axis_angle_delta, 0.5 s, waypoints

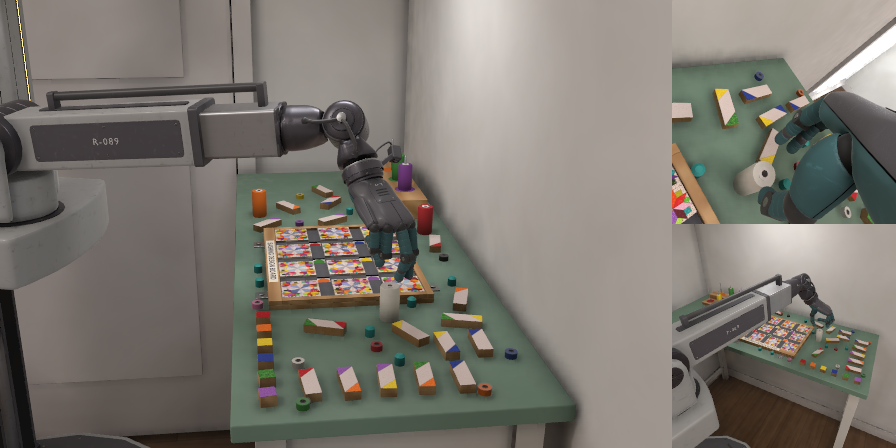R 716 -63 93, 0 0 -100, 67 -75 0, 46, tips 15 17 122, 24 78 123, 6 78 123, -8 31 78, -18 32 71. Base. Camera 814 -1173 557, -16 93 -34, 99 17 0

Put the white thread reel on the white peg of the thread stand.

position: -0.3 0.1 -2.4; rotation: -0.85 0.51 -0.13 0.1; gripper: 3.8; thumb: 0.1 0.8 -0.1; index: 0.0 -0.4 0.0; middle: 0.0 -0.4 0.0; ring: 0.0 0.0 -0.3; little: 0.1 0.0 -0.2
base: 0.0 0.0 0.0
